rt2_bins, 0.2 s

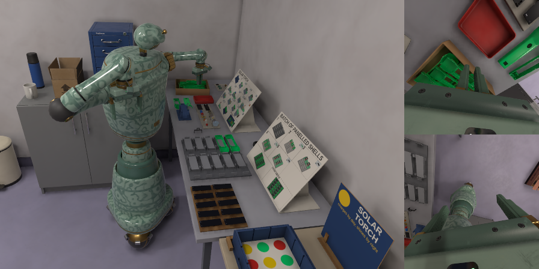R 237 -364 317, 1 1 -100, -43 -90 -1, 110. L 131 628 114, -2 2 -100, -41 -91 -2, 13. Base. Camera 965 -1279 895, -33 80 -51, 91 41 6

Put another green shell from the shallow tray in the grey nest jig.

0 128 128 128 128 128 128 0 101 163 128 129 127 186 226 128 128 128
